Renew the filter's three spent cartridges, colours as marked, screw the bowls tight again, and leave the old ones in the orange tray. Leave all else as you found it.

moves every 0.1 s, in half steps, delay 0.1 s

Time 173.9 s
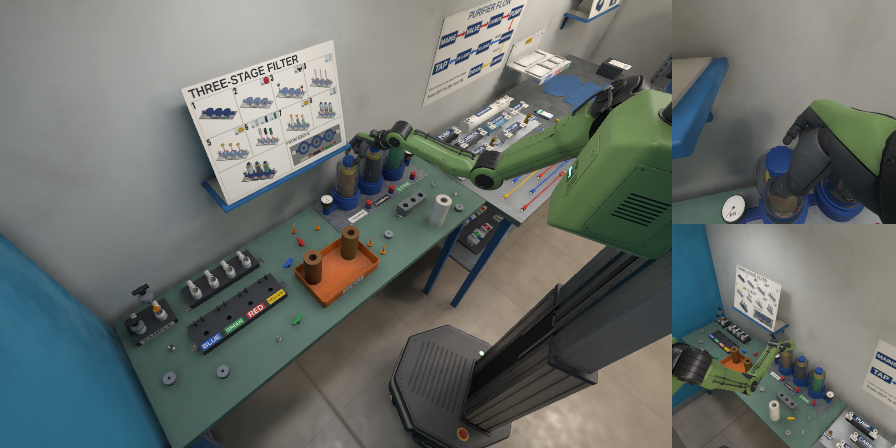C550 R526698494446583487476500597031t515515624i515579626m506543574r490540566e622660438

Rt500511500i500487500
R500500500t501501499i501497499
Rt502514496i503483495m500500499r500500499
Rt503530490i505468488m500500497r500500497
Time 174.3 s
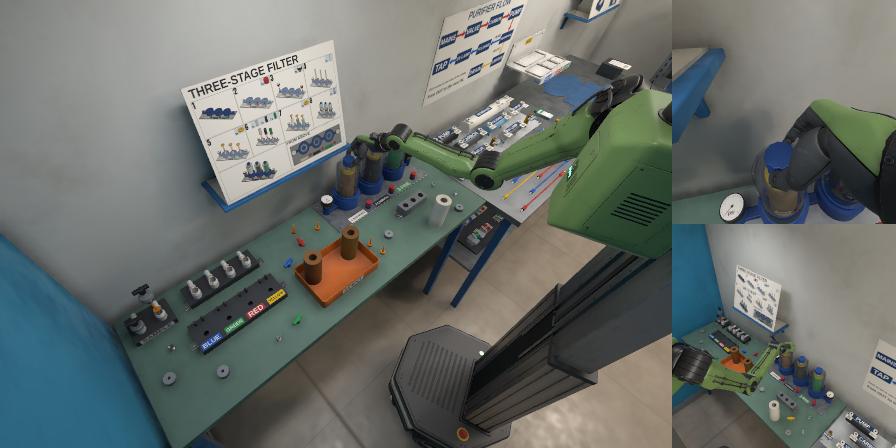C550 R526699494446583487476500597022t515521624i516573625m506543574r490540565e622660438

Rt504540483i506459481
Ri506460482m500500497r500500497
Rt504541483i506458481m500500497r500500497
Rm500500497
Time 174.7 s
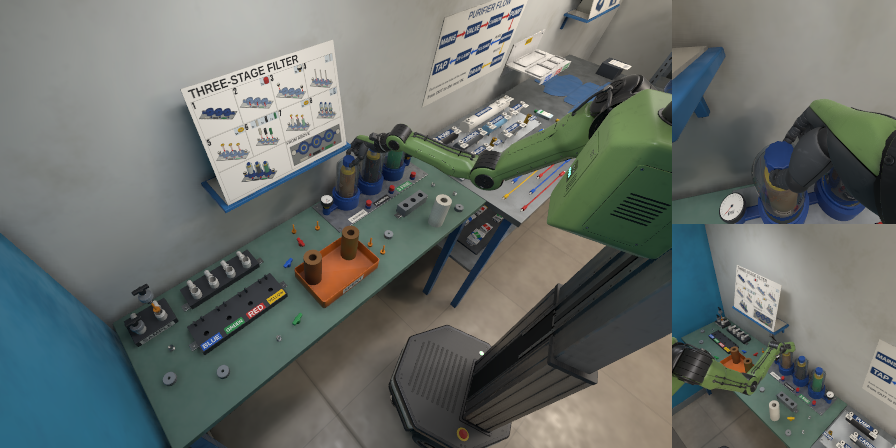C550 R526699494446583487476500597020t515523624i515572625m506543570r490540561e622660438

Rm500500497r500500497
hold
Rm500500497r500501497
R500498500502496496500
R498498500505488484500
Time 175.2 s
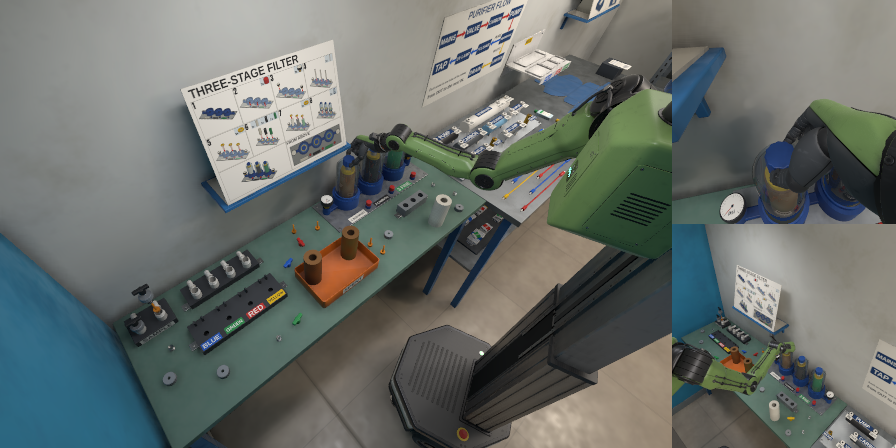C550 R526699494446583486476500597020t515523624i515572625m506543566r490541558e622659438

R496496500508480473500m500501498r500501499
R494496500510476469500
R492496499512472469500
R492496499514466471500
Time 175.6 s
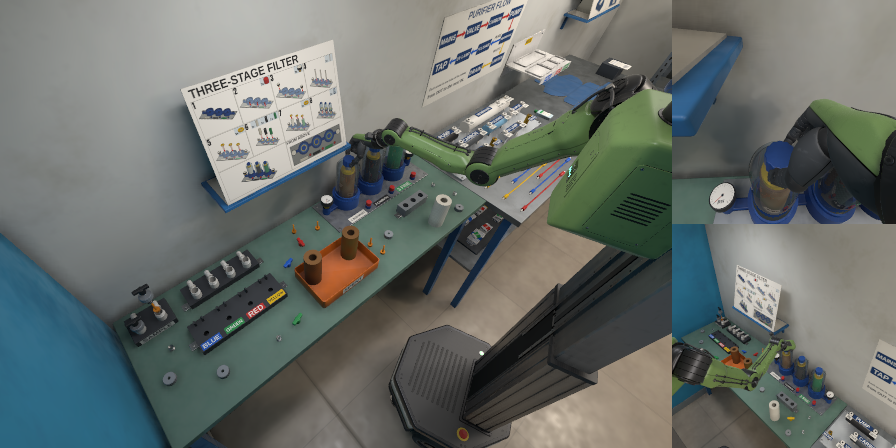C550 R526699494464592486462500593021t519522624i514571625m506544563r490542556e616655440

R492496497516464471500t499542482m500501499r500501499
R490496495518460473500
R487496493520456472500t494542482
R489496491522454474500
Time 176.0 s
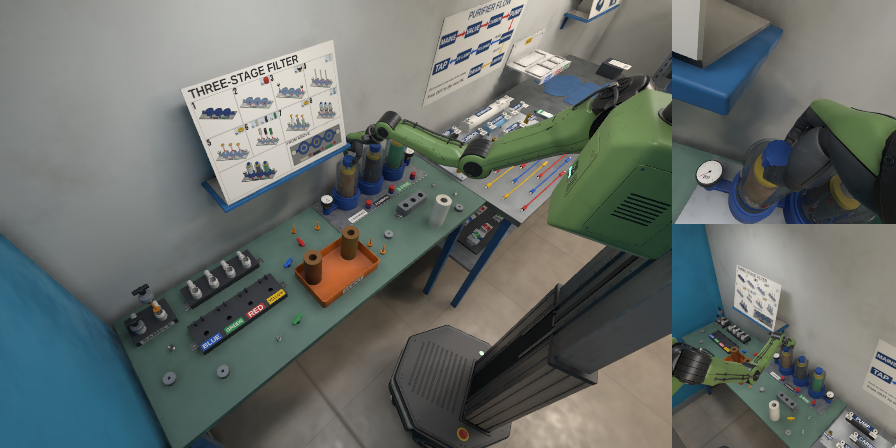C550 R526699494487599491439499580021t523523624i514571624m506545563r490543556e610651442

R489498491522452476500
R491498489524450478500t493541482
R493500490529450480500
R495500492529450482500i508457480
